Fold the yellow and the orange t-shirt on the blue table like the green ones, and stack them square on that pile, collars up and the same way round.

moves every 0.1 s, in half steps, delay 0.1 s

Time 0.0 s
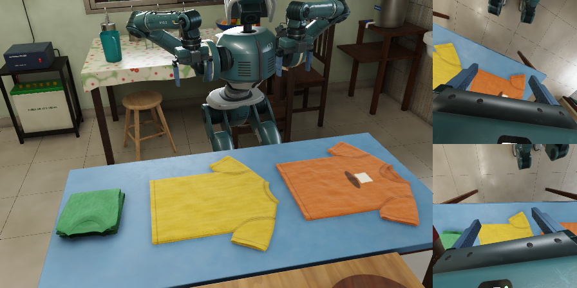C531 R475628569500600499593500538110e422587621 L565626580499600500593501537110e615584636

hold
B501499500
B502496499
B505493498
B508489496
B510485495
B512481494
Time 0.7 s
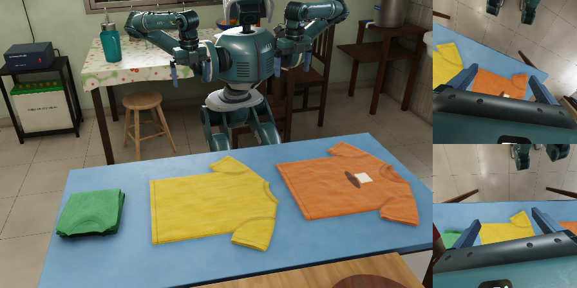C531 R473628566500600499593500537110e420587618 L563626578499600500593501536110e613584632

B514478494
B516475493
B519472492
B520470491
B521468490
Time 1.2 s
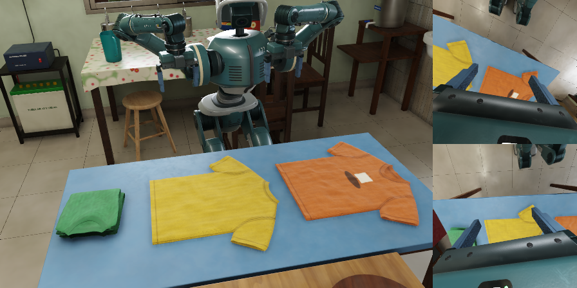C531 R462628556500600499594500535110e410587609 L551626565499600500594501534110e603584618

B523466489
B524464489
B525462489
B525461489
B525461488
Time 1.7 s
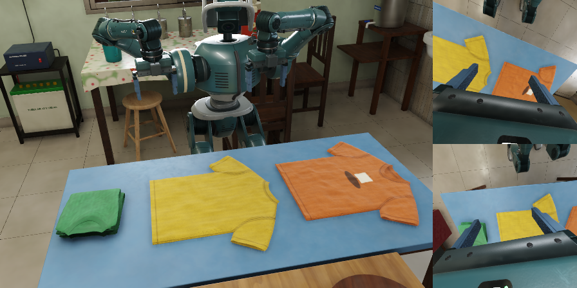C531 R444628540500600499595500531110e394587596 L534626545499600500595501530110e588584597

B526461488
B526461488
B525461489
B524462489
B524464489
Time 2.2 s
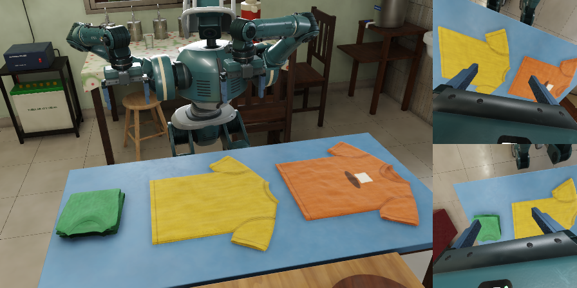C531 R423628523500600499596500527110e376587581 L513626524499600500597500526110e569584574

B523465489
B522467490
B520470491
B518472492
B516475493
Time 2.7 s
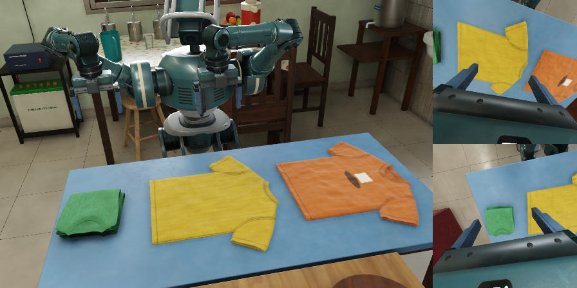C531 R404628509500600499597500523110e360587569 L494626507500600500598500522110e553584554

B515478493
B513481494
B511484495
B508488497
B505492498
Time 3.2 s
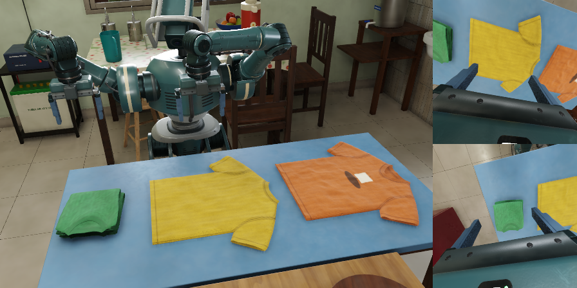C531 R392628501500600499598500521110e349587562 L483626497500600500598500520110e542584542

B503495498
hold
hold
hold
hold
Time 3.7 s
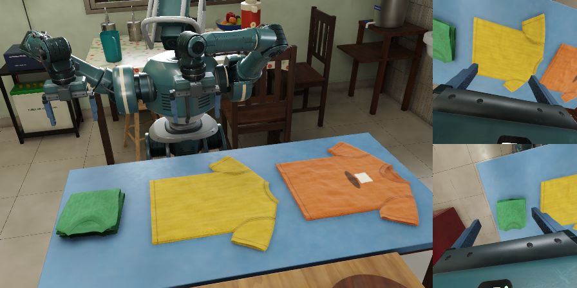C531 R390628499500600499598500520110e347587560 L480626495500600500598500519110e539584540

hold
R512506503500494500500 L505506509500492500500
R524510504500488500495 L512512518500484500495
R533512505500486500500 L516516524500480500500
R533514505500484500495 L514518523500480500497
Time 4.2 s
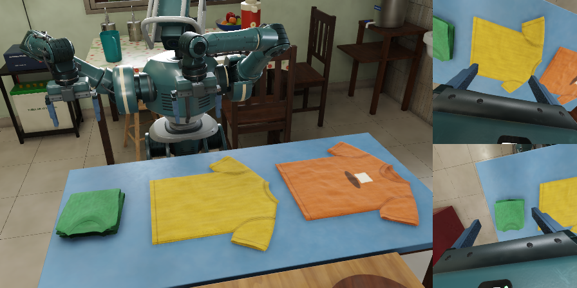C531 R392629500500600499597500524107e348587560 L481628496500600500597500525106e541584541

R533516505500484500500 L515518526500478500500
R534516506500482500497 L515518526500476500497
R536518506500482500500 L517520527500476500500
R536520506500480500496 L517522527500474500496
R537522505501480498500 L516524528500472500500e521492522
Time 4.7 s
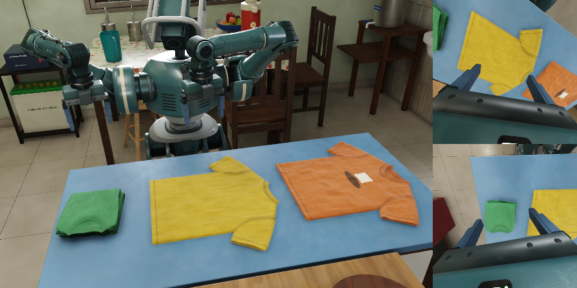C531 R402633502500600499592501539099e350585556 L485633503500600500589501545100e548583545

R537522505501480498497 L516524528500472500496e521492522
R536522506500478500500 L516524528502472501500e522494520
R536524506500478500496 L516526528502472501497
R536524506500478500500 L516528528500470500500
R536526506500476500496 L514530528500470500496
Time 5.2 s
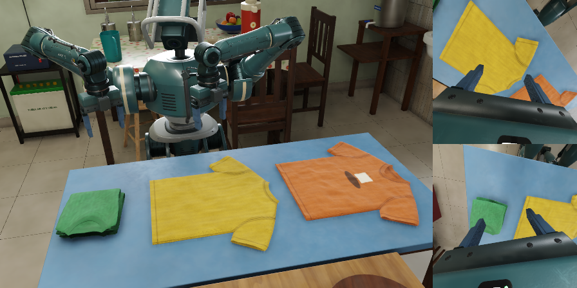C531 R412639503500600500582500557088e354583552 L490639511499600500575500567089e554582551

R535528504499476497500 L514530528500468500500
R533530505501476498496 L516530528500468500496
R533530505500476500500e512504470 L514530528500468500500e513494521
R533530505500476500496e508512464 L515532526500468500496e509492521
R531530504500476500500e510510465 L513532525500468500500
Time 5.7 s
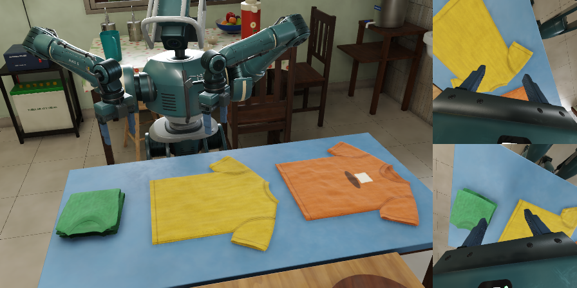C531 R421647505500600500568500574080e358582545 L494648519500600500551500586081e559581556

R528532505500476500496 L512532524500468500496
R526534504500476500500 L512534524500466500500
R524534504500476500496e512510470 L510536524500466500495
R523534503500474500500e510512470 L509534521500468500500
R522536505501476498496e512510470 L509534521500468500497
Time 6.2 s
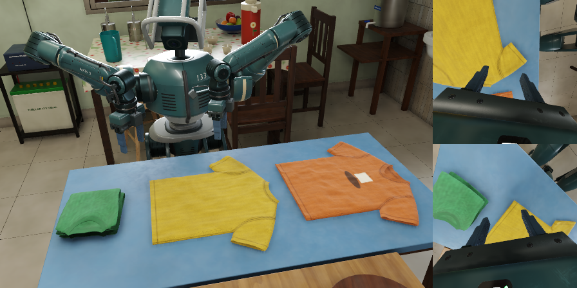C531 R429656506500600500549501587068e362583536 L497657525500600500522500597068e561580560

R520534504501476498500e509514469 L509534521502468501500
R518536503500476500496e506524464 L508534518502468501496
R516536502500476500500 L506536516500468500500
R516536502500476500496 L506536518500470500496
R514534502500478500500e510520472 L506534518500470500500
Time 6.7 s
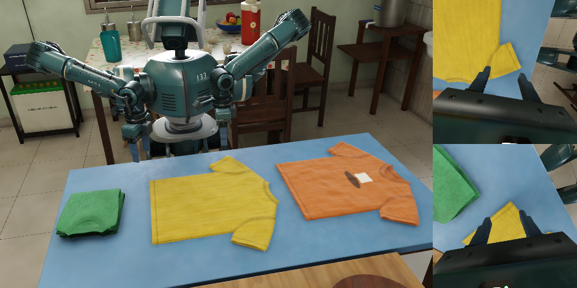C531 R434665507500600500530500595060e365588528 L499666530500600500495500600061e560578561

R513536501500478500497e502532468 L505534515500470500497e499508487
R508536501500478500500e503528473 L504534512500472500500e498510484
R508534501500478500497 L502534512500472500496e490500487
R508534501498480499500 L504532512500472500500e483496489
R506534500500482500497 L502532510500474500500e489502485
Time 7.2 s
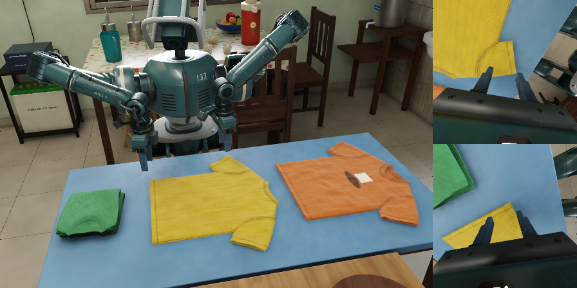C531 R437674508500600500509500600050e368593520 L500675534500600500468500595050e558579558

R504532502500482500500 L501530509500476500500e488504482
R504530502500482500497 L501530507500476500495e485502485
R504530502501482498500 L501528507500476500500e490508483
R502528501500484500500 L500526506500478500500e500518478
R500526500500486500500 L500524506500480500500e500518478
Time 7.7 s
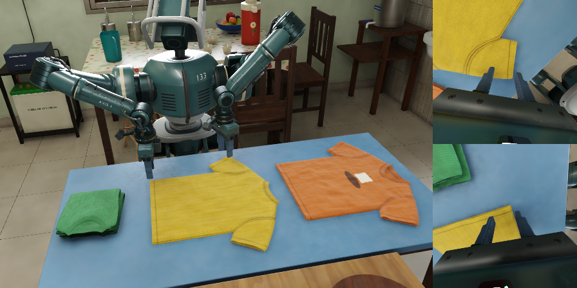C531 R439684508500600500490500599044e371597516 L501684537500600500444500583045e555580554

R500524500500488500500 L500522506500484500500e497514481
R500514500500492500500 L498514504500490500500e498508488
R500504500500496500497 L500504500500496500497
hold
hold
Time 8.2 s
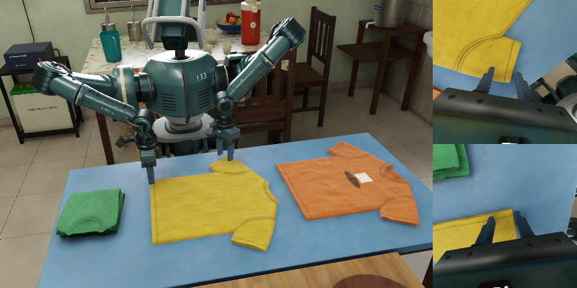C531 R439689508500600500481500598044e372599514 L501689538500600500434500575045e555583550

L500500500
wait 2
R503504499 L500504500
R504510500 L500510500
R504514500 L498514499
R504514502 L497516501e502516484
R504516502 L499516502e507522483
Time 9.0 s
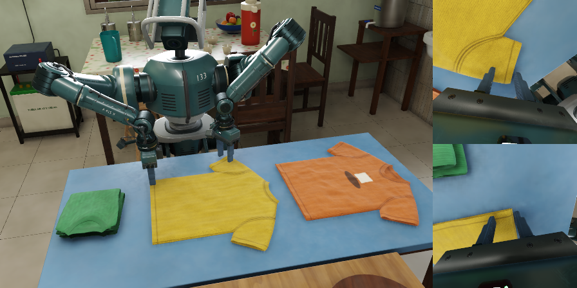C531 R439691508500600500481500598041e373599513 L501690538500600500434500576042e554583549

R506516500 L500514500e508520486
R504514500 L500514500e506518485
R504510502 L500512500e507518488
R502506501 Le505512493
hold
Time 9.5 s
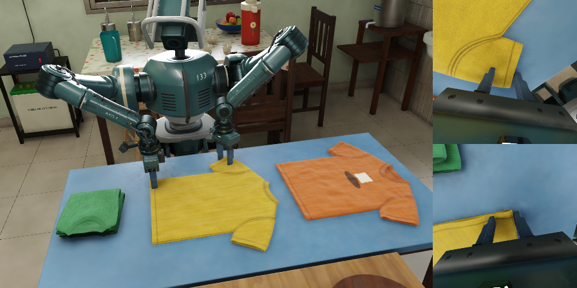C531 R440694508500600500481500598041e376600511 L500694538500600500434500575042e556589545

hold
L500504500e504508495
R500504500500500500496 L500506500500500500496e508514492
R501504498 L501506498e509514495
R502504496502500501492 L503506499502500501493e505510498
